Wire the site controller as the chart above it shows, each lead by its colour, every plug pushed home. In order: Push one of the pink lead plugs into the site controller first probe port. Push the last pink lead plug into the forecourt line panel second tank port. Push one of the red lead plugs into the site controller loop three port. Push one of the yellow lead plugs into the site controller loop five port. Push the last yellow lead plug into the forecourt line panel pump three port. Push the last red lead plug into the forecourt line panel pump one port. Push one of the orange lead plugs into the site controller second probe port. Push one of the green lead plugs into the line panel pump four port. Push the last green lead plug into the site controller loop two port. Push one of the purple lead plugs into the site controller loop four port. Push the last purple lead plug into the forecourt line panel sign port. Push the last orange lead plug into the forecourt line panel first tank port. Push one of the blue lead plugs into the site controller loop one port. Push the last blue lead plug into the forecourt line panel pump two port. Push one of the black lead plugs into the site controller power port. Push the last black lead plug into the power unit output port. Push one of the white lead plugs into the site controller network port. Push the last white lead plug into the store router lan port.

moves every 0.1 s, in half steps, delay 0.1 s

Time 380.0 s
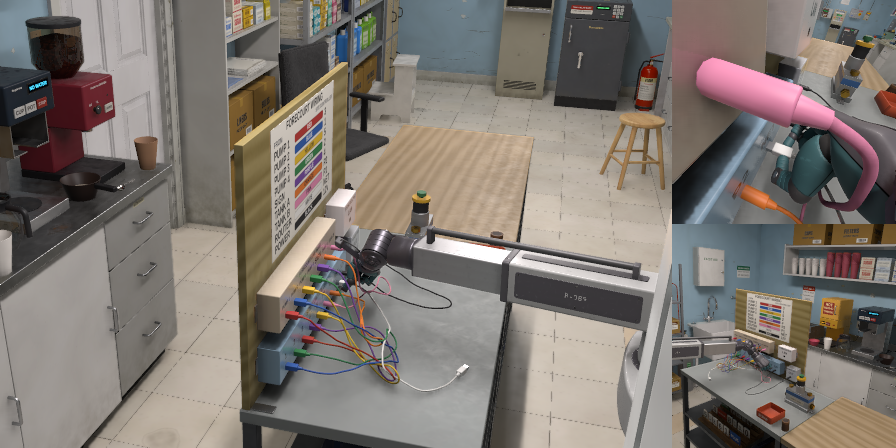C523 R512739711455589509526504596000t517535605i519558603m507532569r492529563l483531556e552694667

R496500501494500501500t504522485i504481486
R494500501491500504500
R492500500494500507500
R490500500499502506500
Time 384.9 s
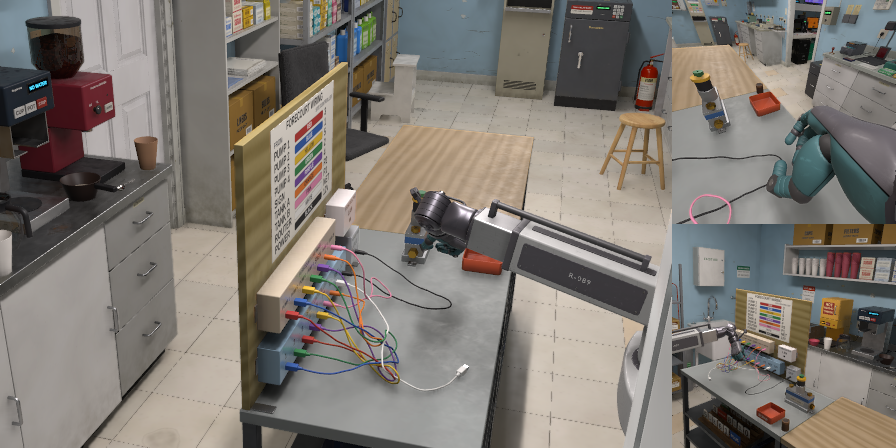C523 R571710702475583549593506537011t517527605i518568605m506537587r491531579l482532571e580672652

R544580497497538495500
R529586496496536497500
R521576498496532497500
R516560499496526497500
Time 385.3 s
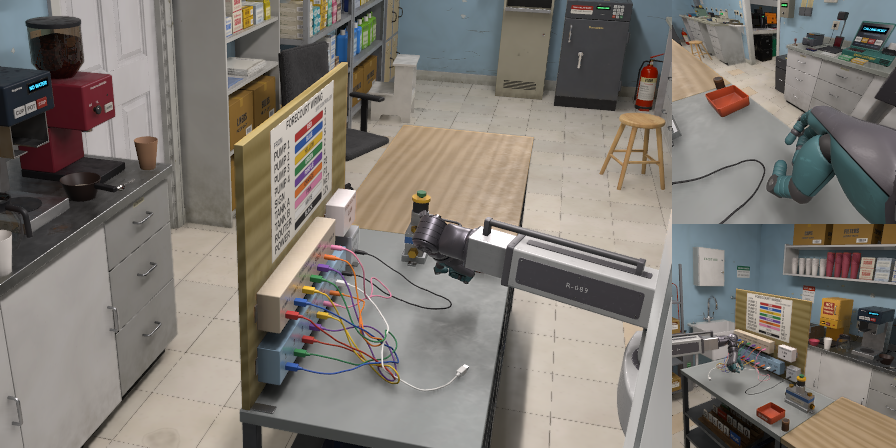C523 R579727701490585552599505511011t517527605i518568605m506537587r491531579l482532571e578686656

R508532500496514499500
R502510500
hold
hold
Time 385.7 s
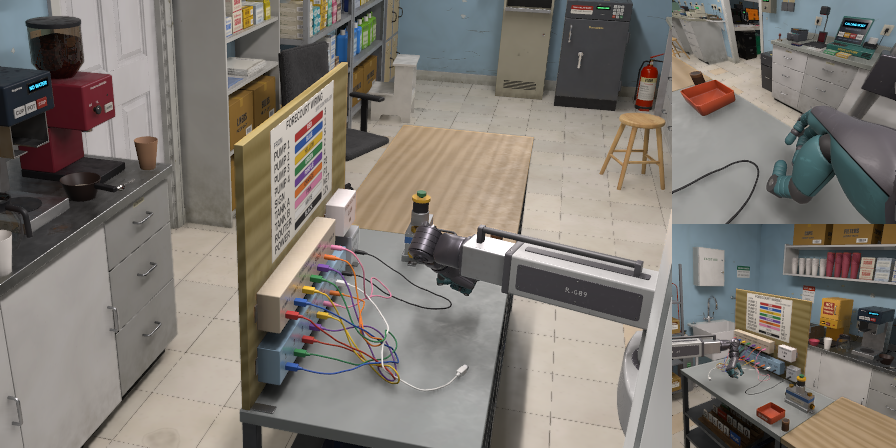C523 R581731701493586551600505505011t517527605i518568605m506537587r491531579l482532571e578689657

hold
B501505500
B502515500
B504525500
B505534500
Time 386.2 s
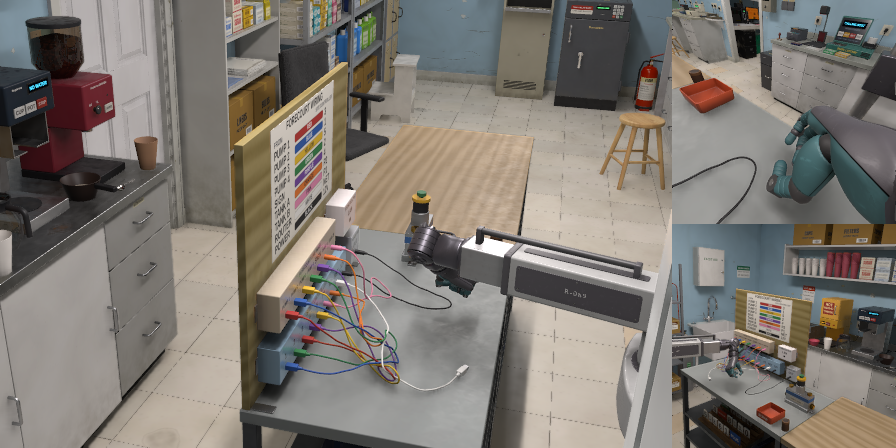C523 R579731695493586551600505505011t517527605i518568605m506537587r491531579l482532571e575689652

B507543500
B508551500
B509556500
B510561499
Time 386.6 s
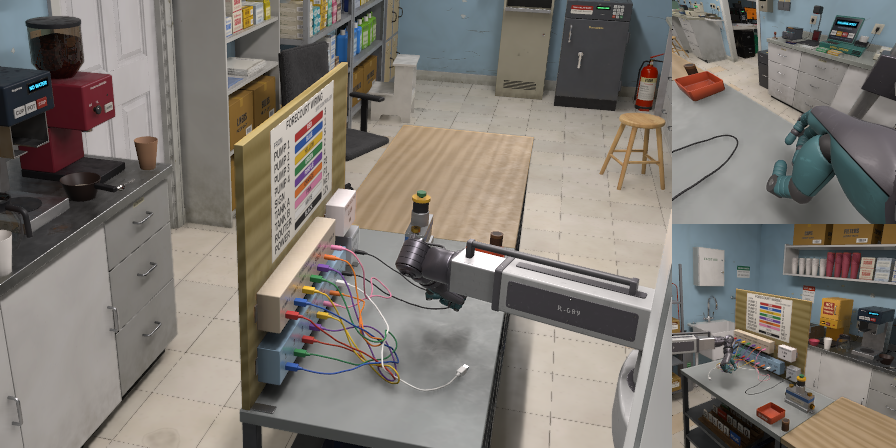C523 R569731675493586551600505505011t517527605i518568605m506537587r491531579l482532571e566689632

B510564499
B510565500
B510565500
B510563500
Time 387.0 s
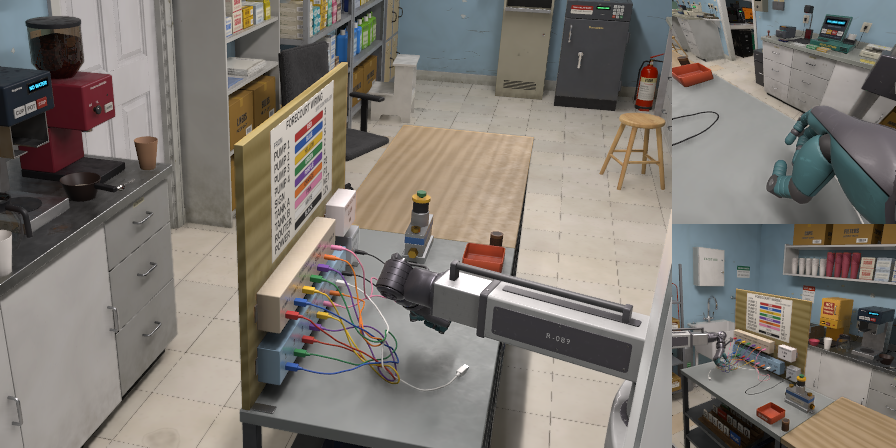C523 R557731649493586551600505505011t517527605i518568605m506537587r491531579l482532571e554689606

B509559500
B508554500
B508548500
B507540500
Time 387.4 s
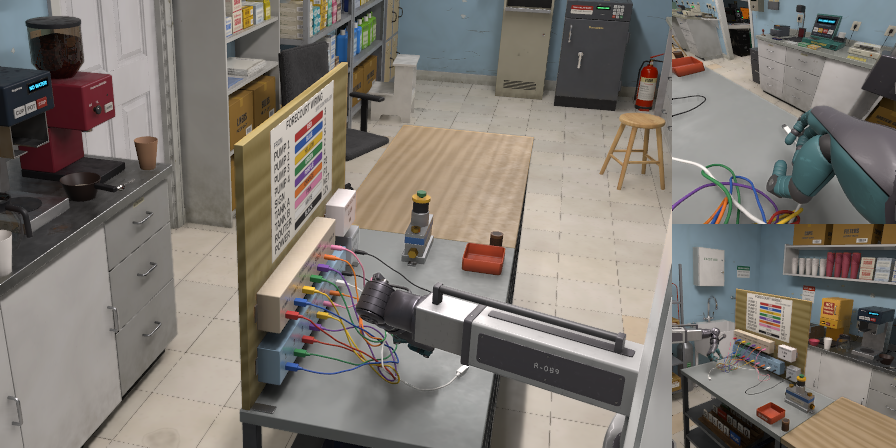C523 R547731626493585552600505505011t517527605i518568605m506537587r491531579l482532571e543689583

B505532499
B503522499
B502511500
hold
